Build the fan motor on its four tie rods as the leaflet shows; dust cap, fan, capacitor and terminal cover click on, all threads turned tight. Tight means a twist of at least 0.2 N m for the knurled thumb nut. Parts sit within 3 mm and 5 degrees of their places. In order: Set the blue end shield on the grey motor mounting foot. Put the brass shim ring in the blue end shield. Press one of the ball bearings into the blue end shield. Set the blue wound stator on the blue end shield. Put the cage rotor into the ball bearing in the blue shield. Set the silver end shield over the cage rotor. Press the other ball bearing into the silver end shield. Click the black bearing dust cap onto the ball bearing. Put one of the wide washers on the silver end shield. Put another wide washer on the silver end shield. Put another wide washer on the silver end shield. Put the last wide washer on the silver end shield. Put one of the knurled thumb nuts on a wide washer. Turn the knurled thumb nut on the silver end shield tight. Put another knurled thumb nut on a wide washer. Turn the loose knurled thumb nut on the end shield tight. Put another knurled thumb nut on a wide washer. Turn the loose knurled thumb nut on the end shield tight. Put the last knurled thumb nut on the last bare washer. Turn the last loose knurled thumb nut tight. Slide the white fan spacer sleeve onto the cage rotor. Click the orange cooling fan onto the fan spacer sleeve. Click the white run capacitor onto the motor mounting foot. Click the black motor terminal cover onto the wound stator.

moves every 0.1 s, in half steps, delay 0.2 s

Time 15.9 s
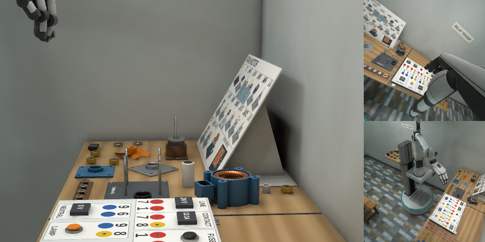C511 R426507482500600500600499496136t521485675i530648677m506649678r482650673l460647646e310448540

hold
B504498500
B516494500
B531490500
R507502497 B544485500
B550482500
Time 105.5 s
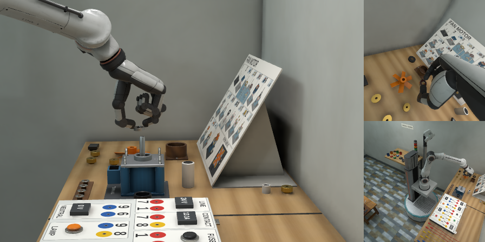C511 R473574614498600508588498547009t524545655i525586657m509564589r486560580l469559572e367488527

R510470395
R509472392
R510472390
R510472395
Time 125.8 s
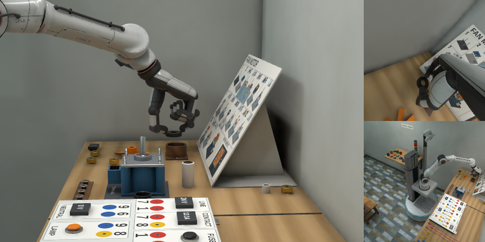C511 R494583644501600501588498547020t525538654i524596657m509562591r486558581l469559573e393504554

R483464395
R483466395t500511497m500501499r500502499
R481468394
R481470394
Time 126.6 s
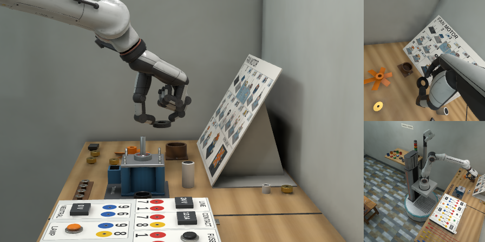C511 R487569603502600502588497547021t524538655i524596656m509564589r486561579l469560572e372489528

R482474393
R483474391
R483478391
R483480391
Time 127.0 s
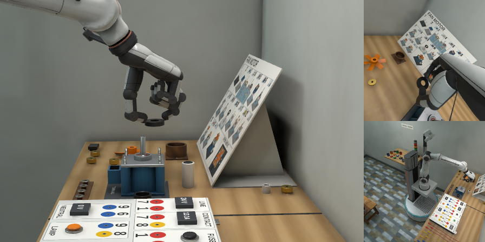C511 R484563580502600502588497547021t524538655i524596656m509564589r486561579l469560572e361487520

R483484395
R486492412
R491502433
R495514462
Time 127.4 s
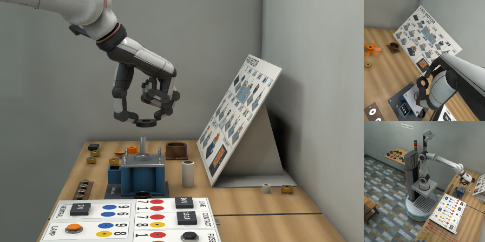C511 R480559555502600502588497547021t524538655i524596656m509564589r486561579l469560572e351487517

R497522486
R499516497
hold
hold
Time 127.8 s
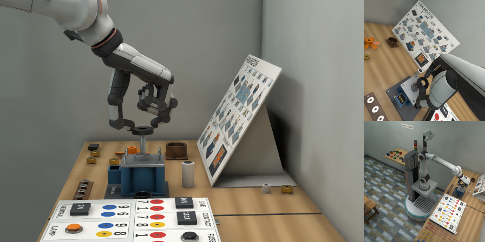C511 R479562548501600501588498547021t524538655i524596656m509564589r486561579l469560572e349487517

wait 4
R498500499
hold
hold
hold
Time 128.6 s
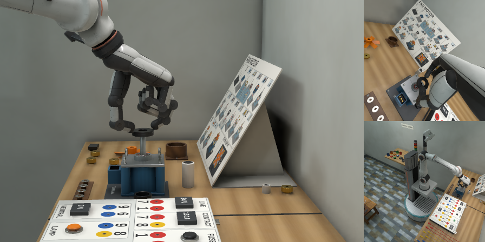C511 R479563548501600500588499547021t524538655i524596656m509564589r486561579l469560572e350487517

R500510500
R497522501499502502500
R497532501
R497534501
R498534499
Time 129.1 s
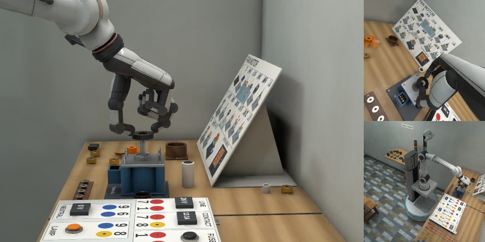C511 R479564548501600500588499547021t524538655i524596656m509564589r486561579l469560572e350487517

R498528499
R498520499
R498514499
R498508499
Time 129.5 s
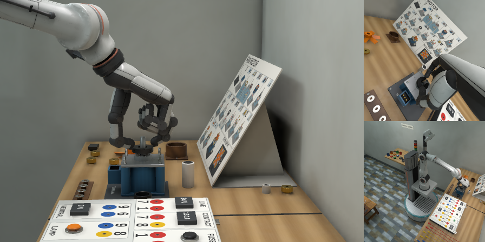C511 R479572548500600500589500546021t524538655i524596656m509564589r486561579l469560572e352486517

hold
hold
hold
R500510500t502519493i503482492m500499502r500499501l501499501
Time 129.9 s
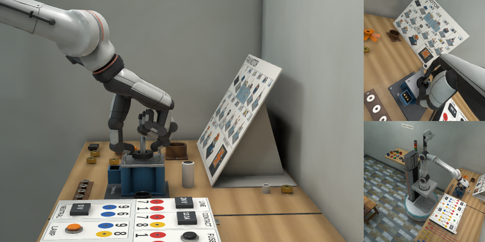C511 R479574548500600500589500546021t524538655i524596656m509564589r486561579l469560572e352486517

R500520500t503527488i505474487
R498528499t503528488i505473487m500500501l500500501
R498536499t502528488m500501499r500501499l500501500
R497536501
R497532501
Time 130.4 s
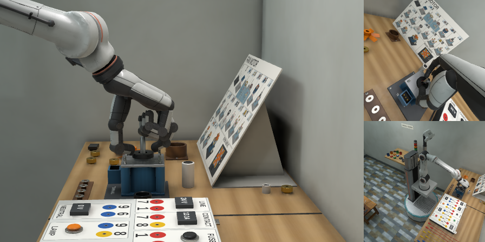C511 R479575548501600500589499546021t525537654i525596656m509563590r486560581l469559573e352486517

R497520501
R497510501
R497500501
R497492501
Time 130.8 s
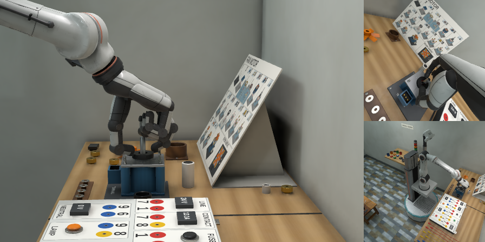C511 R479575548501600500589499546022t525537654i525596656m509564589r486561580l469560573e352486517

R497492501
hold
hold
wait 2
Rt501515495i502485494
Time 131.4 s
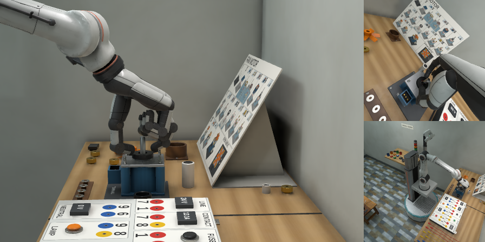C511 R479575548500600500589500546021t525538655i525596657m509564589r486561580l469560573e352487517

R499496502t500500499i500499500
Rt500499500i500501500
R498498499t500498500i500502500
R498500499t500497500i500503500
R498500499t499496500i499504500m500499505r500498503l501498503
R500480500m500499508r500497505l500498504
R500456500t499506499i499496499m500498515r500497513l501496511
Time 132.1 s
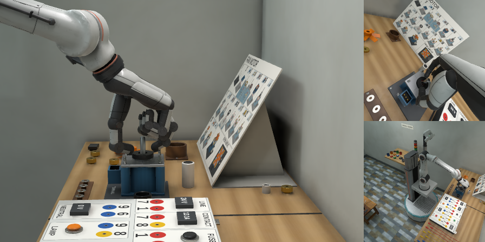C511 R479574548500600500589500546024t525536656i525598657m509564589r486561580l469560573e352486517

R498436499500506500500t500508499i500490499
R497430498500512500500i501488500l501499506
R490434498500522500500t500502500i500495500
R480444498500532500500i500497500
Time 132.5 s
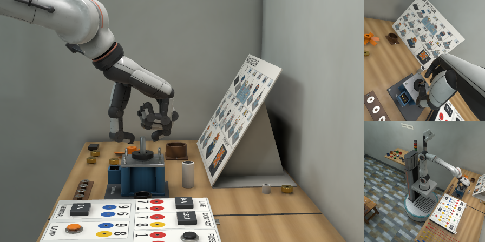C511 R479567548501600500590499544018t524539655i524595656m509562604r486557592l469555583e350487517

R463466497500536500500t500501500
R450494495500536500500t500503500i500498500
R447518492500536500500t500501500i500499500
R449530493499538502500t500502499i500497499m500500499r500500499l501500499
